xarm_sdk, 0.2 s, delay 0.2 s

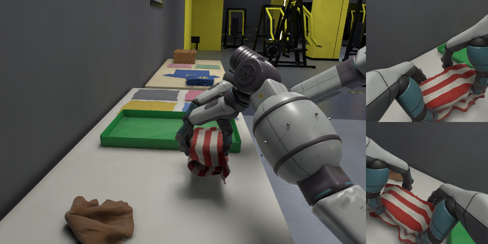R 682 -78 123, -1 19 -98, 100 8 1, 81, tips 22 5 153, 30 107 155, 5 105 155. L 687 45 122, -2 -20 -98, -99 12 0, 80, tips 22 -7 153, 30 -107 154, 6 -106 154. Base. Camera 701 849 465, 6 -95 -32, -100 -7 2
right.set_servo_cartesian([682.4, -78.0, 123.4, 179.7, -11.2, 94.4])
right.set_gripper_position(576)
right.move_thumb(21.7, 5.1, 153.2)
right.move_index(30.1, 107.4, 154.8)
right.move_middle(5.4, 105.0, 154.6)
left.set_servo_cartesian([687.3, 44.7, 122.4, -179.8, -11.4, -97.1])
left.set_gripper_position(569)
left.move_thumb(21.8, -6.6, 153.3)
left.move_index(29.8, -107.1, 154.4)
left.move_middle(5.7, -106.2, 154.4)
base.move(0.0, 0.0, 0.0)

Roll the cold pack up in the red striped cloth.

right.set_servo_cartesian([682.8, -78.0, 111.4, 179.5, -11.2, 94.5])
right.set_gripper_position(471)
right.move_thumb(22.6, 27.8, 152.7)
right.move_index(29.9, 94.5, 154.6)
right.move_middle(5.6, 96.8, 153.5)
left.set_servo_cartesian([686.7, 44.4, 110.3, -179.9, -11.5, -97.2])
left.set_gripper_position(462)
left.move_thumb(22.3, -27.4, 152.4)
left.move_index(29.9, -94.1, 153.8)
left.move_middle(5.9, -98.5, 153.5)
base.move(0.1, -0.1, 0.0)
